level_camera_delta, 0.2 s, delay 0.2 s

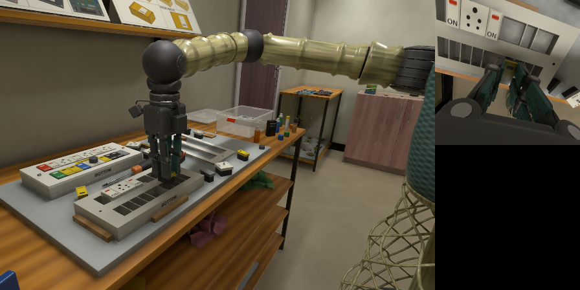R -106 258 552, 0 100 0, 54 0 84, 19. Base. Camera 1138, 2 34 94, 100 -5 0

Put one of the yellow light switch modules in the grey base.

R500504500500500500490 B500500500
